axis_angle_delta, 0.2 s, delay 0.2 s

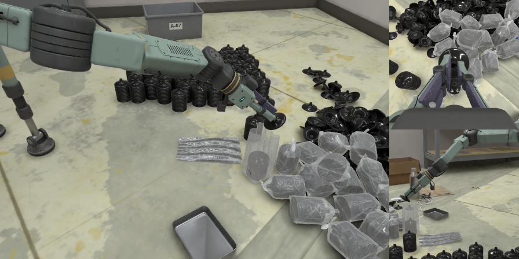R 909 335 256, 71 29 -64, 38 -92 0, 11. Camera 961 -375 730, -29 73 -62, 93 38 0

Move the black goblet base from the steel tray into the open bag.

position: -0.8 -0.4 -2.8; rotation: -0.33 0.94 -0.03 1.6; gripper: 0.9
